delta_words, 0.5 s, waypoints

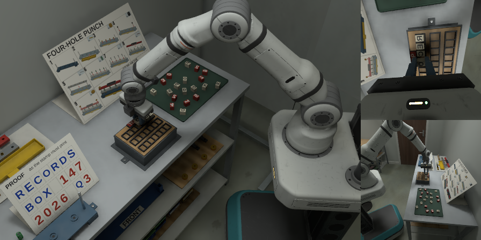R -138 1086 956, 1 98 17, 77 10 -63, 21. Base. Camera 1948, 1 75 66, 100 -1 0

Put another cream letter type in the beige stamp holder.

R right 36 up 15 away 4 close 21 B500500500
